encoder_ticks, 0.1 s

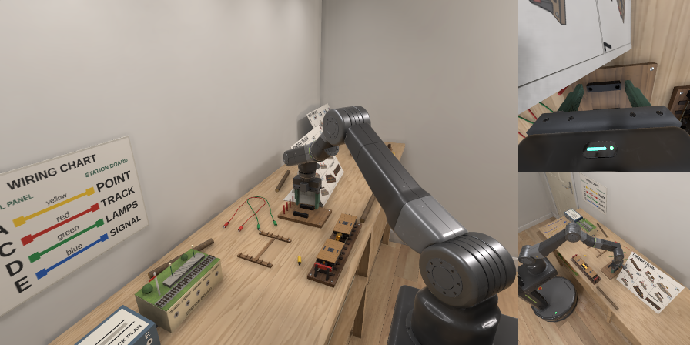R joints 37 68 45 0 67 53, 577 -467 37, 0 0 -100, -100 0 0, 77. Torso joints 479. Base. Camera 149 589 651, 49 -79 -38, -86 -51 -6
2466,2819,2564,2047,2806,2653,77,479,0,0,2048

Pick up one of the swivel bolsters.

2466,2825,2568,2047,2796,2653,77,479,0,0,2048
